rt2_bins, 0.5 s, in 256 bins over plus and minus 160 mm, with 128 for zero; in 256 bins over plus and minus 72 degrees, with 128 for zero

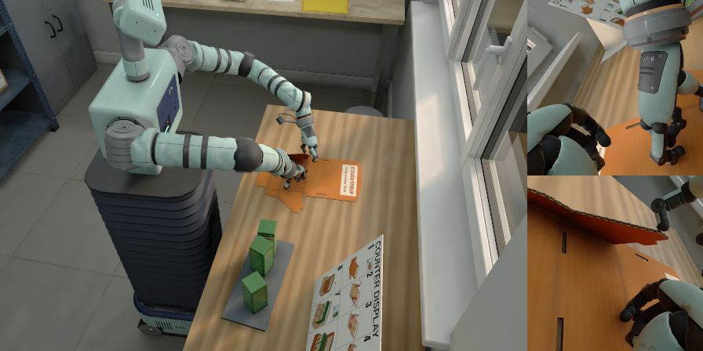R 464 67 1, -1 0 -100, 68 73 -1, 31, tips 13 9 91, 13 69 91, 5 37 63. L 507 128 78, 6 -9 -99, -53 84 -11, 32, tips 14 -8 91, 13 -69 91, 5 -37 63. Base. Camera 521 -1026 1161, -11 69 -71, 99 13 -2

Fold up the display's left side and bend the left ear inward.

0 128 128 128 128 128 128 147 128 128 128 128 128 128 128 128 128 96 190 129 122 124 128 155 127 128 127 128 128 128 128 128 128 128 128 128
